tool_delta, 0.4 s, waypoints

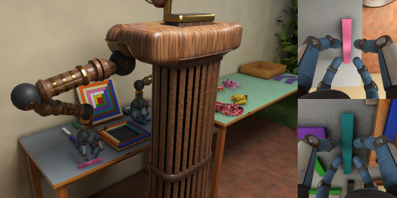R -65 892 1860, 0 100 0, -99 0 11, 47, tips 0 -34 179, 33 0 178, 0 33 179, -33 0 179. L -332 853 1279, 0 100 0, 99 0 -17, 47, tips 0 34 179, 34 0 179, 0 -33 179, -34 0 179. Base. Camera 1715, 1 36 93, 100 -1 0

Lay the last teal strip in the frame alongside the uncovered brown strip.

R500500506500500500475t500507499i492500498m501491498r509500498 L500500500i500500500m500501500r500500500 B500500500
